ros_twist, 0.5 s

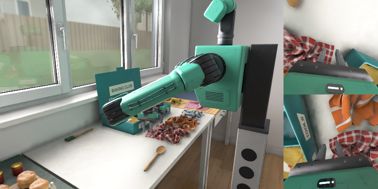R 447 -38 40, -1 -1 -100, -99 -11 1, 32. L 430 130 40, -1 -1 -100, 96 29 -1, 32. Base. Camera -171 1051 543, 56 -80 -24, -82 -57 0

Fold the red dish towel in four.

right_twist: {linear: {x: -0.002, y: -0.002, z: -0.032}, angular: {x: 0.00, y: 0.01, z: 0.33}}
right_gripper: {position: 0.032}
left_twist: {linear: {x: -0.002, y: 0.000, z: -0.031}, angular: {x: 0.01, y: -0.01, z: -0.21}}
left_gripper: {position: 0.032}
cmd_vel: {linear: {x: 0.000, y: 0.000}, angular: {z: 0.000}}
